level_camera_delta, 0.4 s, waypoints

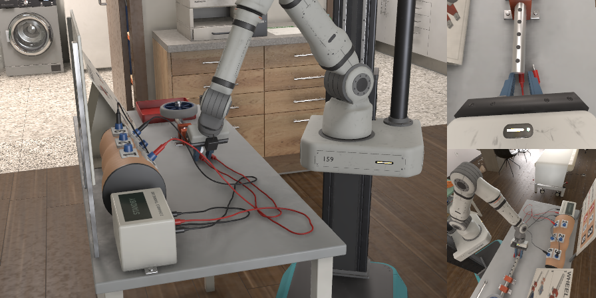R -77 608 1684, -21 83 52, 93 1 36, 27. Base. Camera 624, -1 33 94, 100 3 0

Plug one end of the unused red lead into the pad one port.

R499501501500500500473 B500500500
